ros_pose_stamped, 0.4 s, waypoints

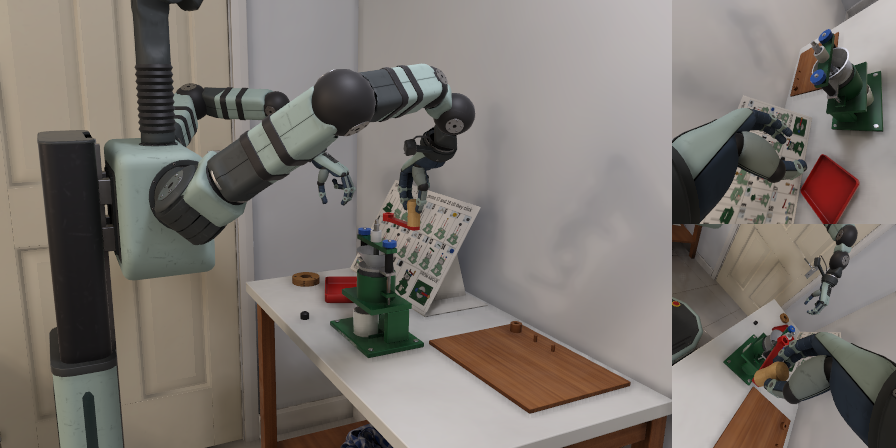R 487 -186 349, -1 0 -100, -1 100 0, 19, tips 13 22 104, 20 54 105, 6 54 105, -8 36 47. L 502 220 281, 1 0 -100, -78 63 -1, 35, tips 13 -15 104, 20 -63 105, 5 -63 105, -8 -34 56. Base. Camera -131 -1227 609, 39 89 -24, 92 -40 0
right_pose: {position: {x: 0.4869, y: -0.1855, z: 0.3488}, orientation: {x: 0.006, y: -1.000, z: 0.001, w: 0.005}}
right_gripper: {position: 0.0194}
right_thumb: {thumb_x: 0.0132, thumb_y: 0.0218, thumb_z: 0.1039}
right_index: {index_x: 0.0202, index_y: 0.0538, index_z: 0.1048}
right_middle: {middle_x: 0.0056, middle_y: 0.0539, middle_z: 0.1051}
right_ring: {ring_x: -0.0081, ring_y: 0.0356, ring_z: 0.0474}
left_pose: {position: {x: 0.5018, y: 0.2204, z: 0.2805}, orientation: {x: -0.430, y: 0.903, z: -0.003, w: 0.005}}
left_gripper: {position: 0.0352}
left_thumb: {thumb_x: 0.0127, thumb_y: -0.0151, thumb_z: 0.1043}
left_index: {index_x: 0.0204, index_y: -0.0630, index_z: 0.1049}
left_middle: {middle_x: 0.0051, middle_y: -0.0629, middle_z: 0.1052}
left_ring: {ring_x: -0.0081, ring_y: -0.0342, ring_z: 0.0558}
base: {forward: 0.0000, left: 0.0000, turn_left: 0.000}

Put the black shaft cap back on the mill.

right_pose: {position: {x: 0.5120, y: -0.0913, z: 0.3541}, orientation: {x: 0.001, y: -1.000, z: -0.002, w: 0.005}}
right_gripper: {position: 0.0047}
right_thumb: {thumb_x: 0.0139, thumb_y: 0.0390, thumb_z: 0.0983}
right_index: {index_x: 0.0188, index_y: 0.0459, index_z: 0.1023}
right_middle: {middle_x: 0.0050, middle_y: 0.0442, middle_z: 0.1012}
right_ring: {ring_x: -0.0081, ring_y: 0.0348, ring_z: 0.0481}
left_pose: {position: {x: 0.5018, y: 0.2198, z: 0.2806}, orientation: {x: -0.431, y: 0.902, z: -0.002, w: 0.009}}
left_gripper: {position: 0.0353}
left_thumb: {thumb_x: 0.0128, thumb_y: -0.0146, thumb_z: 0.1043}
left_index: {index_x: 0.0204, index_y: -0.0628, index_z: 0.1049}
left_middle: {middle_x: 0.0051, middle_y: -0.0637, middle_z: 0.1054}
left_ring: {ring_x: -0.0081, ring_y: -0.0342, ring_z: 0.0559}
base: {forward: 0.0004, left: 0.0000, turn_left: 0.000}
